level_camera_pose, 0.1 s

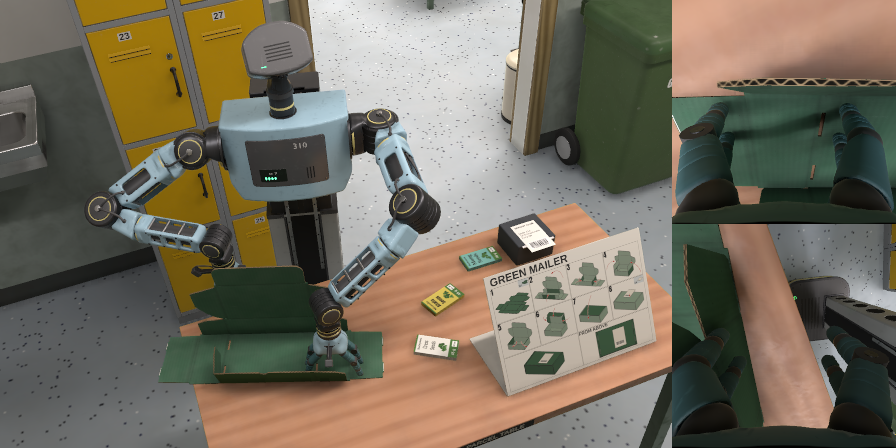R -379 1346 1270, 4 100 6, 5 -6 100, 101, tips 19 -64 129, 19 53 132, -19 53 133, -19 -53 132. L -119 1409 1075, 0 100 -1, -100 0 3, 112, tips 19 66 131, 19 -66 131, -19 -66 131, -19 66 131. Base. Camera 2223, -5 65 75, 100 8 0
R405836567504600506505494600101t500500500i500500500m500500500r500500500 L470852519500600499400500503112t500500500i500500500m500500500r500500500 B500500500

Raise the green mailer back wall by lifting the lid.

R405837567504600506504494600112t500487494i500506498m500506499r500494498 L470854519500600499400500503101t500494502i500510503m500511503r500490503
